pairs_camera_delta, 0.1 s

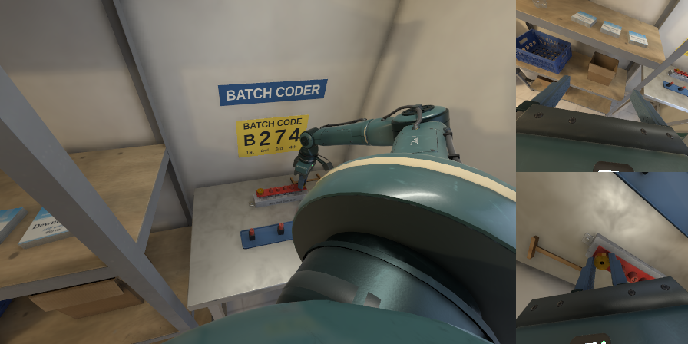R 182 47 770, 0 78 63, -54 53 -66, 25. L -436 315 -2, -30 -13 94, 93 -24 27, 110. Base. Head -49 39. Camera 595, 0 -78 -63

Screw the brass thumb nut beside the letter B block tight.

R: position x=-1 y=+0 z=-1 grip=+10 | L: position x=+0 y=+0 z=+0 | base forward=+0 left=+0 turn_left=+0.0 | head pan=+0.1 tilt=+0.0
